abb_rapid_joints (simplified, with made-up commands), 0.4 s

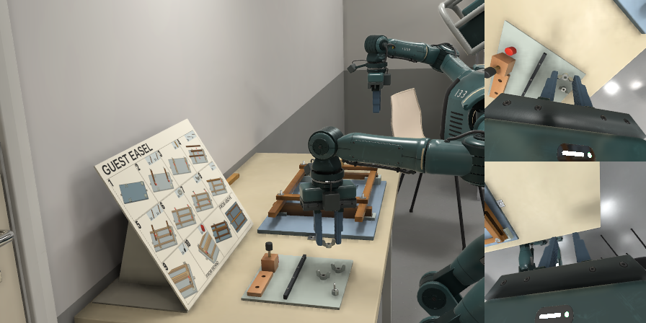R joints 133 69 -110 116 -68 102 48, 361 -313 975, 0 -1 -100, -1 -100 1, 30. L joints 88 84 -84 96 -90 93 -57, 401 490 839, 0 0 -100, -94 -35 0, 29. Torso joints 255. Base. Camera 214 1632 1323, 30 -92 -26, -95 -29 -6
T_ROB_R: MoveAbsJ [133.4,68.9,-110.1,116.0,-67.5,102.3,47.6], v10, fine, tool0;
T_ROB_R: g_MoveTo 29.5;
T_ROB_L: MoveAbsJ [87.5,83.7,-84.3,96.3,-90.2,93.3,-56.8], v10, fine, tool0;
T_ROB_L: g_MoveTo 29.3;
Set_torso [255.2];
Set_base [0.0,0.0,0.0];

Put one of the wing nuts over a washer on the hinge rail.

T_ROB_R: MoveAbsJ [133.2,68.9,-110.1,116.1,-67.6,102.4,47.6], v10, fine, tool0;
T_ROB_L: MoveAbsJ [96.2,77.0,-86.0,100.0,-87.2,99.4,-46.5], v200, fine, tool0;
T_ROB_L: g_MoveTo 0.4;
